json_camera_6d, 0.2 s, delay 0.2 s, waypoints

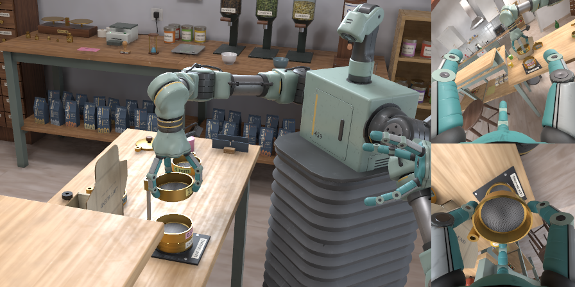R -104 101 1295, 2 92 40, 28 38 -88, 93, tips 0 -55 147, 48 27 147, -47 26 146. L 322 37 1077, -98 -4 18, 18 -35 92, 142, tips 0 82 147, 71 -41 147, -71 -41 147. Base. Camera 801, 4 -91 -40
{"right": {"position": [-0.104, 0.101, 1.295], "rotation": [0.958, -0.129, 0.254, 0.285, 0.379, -0.881], "gripper": 0.093, "thumb": [0.000, -0.055, 0.147], "index": [0.048, 0.027, 0.147], "middle": [-0.047, 0.026, 0.146]}, "left": {"position": [0.322, 0.037, 1.077], "rotation": [-0.024, -0.936, -0.352, 0.184, -0.350, 0.918], "gripper": 0.142, "thumb": [0.000, 0.082, 0.147], "index": [0.071, -0.041, 0.147], "middle": [-0.071, -0.041, 0.147]}, "base": [0.000, 0.000, 0.000]}

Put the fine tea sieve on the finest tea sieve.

{"right": {"position": [-0.104, 0.103, 1.295], "rotation": [0.957, -0.119, 0.264, 0.290, 0.371, -0.882], "gripper": 0.078, "thumb": [0.000, -0.040, 0.146], "index": [0.027, 0.015, 0.144], "middle": [-0.025, 0.015, 0.143]}, "left": {"position": [0.322, 0.037, 1.077], "rotation": [-0.023, -0.936, -0.351, 0.184, -0.349, 0.919], "gripper": 0.142, "thumb": [0.000, 0.082, 0.147], "index": [0.071, -0.041, 0.147], "middle": [-0.071, -0.041, 0.147]}, "base": [0.000, 0.000, 0.001]}
